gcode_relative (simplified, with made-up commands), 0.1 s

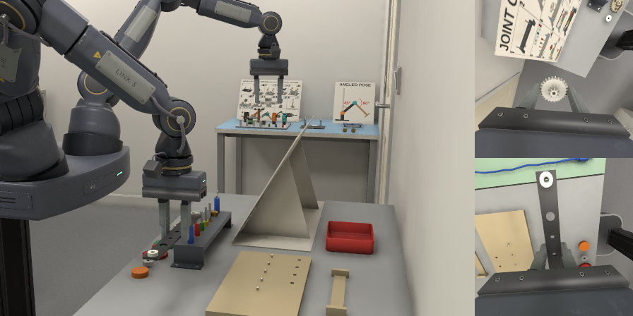R 449 -271 901, 0 0 -100, -100 0 0, 27. L 495 437 1087, 0 0 -100, -96 -29 0, 56. Base. Camera 790 -1205 1257, -23 95 -21, 97 23 1

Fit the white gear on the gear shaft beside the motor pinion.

T1 G91 G1 X0.0 Y0.0 Z0.0 A0.0 B0.0 C0.0 S0.0
T2 G91 G1 X-1.2 Y-8.8 Z-7.2 A0.0 B0.0 C-0.5 S46.8
